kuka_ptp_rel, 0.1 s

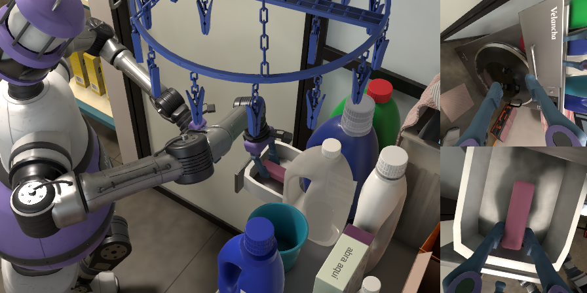R joints 91 -11 -122 50 -87 69 -71, 605 13 44, 25 -19 -95, -72 -70 -4, 33. L joints 29 51 -66 107 -146 14 -73, 481 130 -8, 58 -67 -46, 33 -33 89, 45. Torso joints 189. Camera 306 -1061 1415, 10 65 -76, 99 -17 -2

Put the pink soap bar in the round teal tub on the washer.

R: PTP_REL {A1 1.88, A2 0.47, A3 0.92, A4 1.38, A5 0.66, A6 1.31, A7 0.13}
R: GRIP(20.3)
L: PTP_REL {A1 -0.01, A2 0.04, A3 -0.01, A4 0.00, A5 0.02, A6 -0.05, A7 0.00}
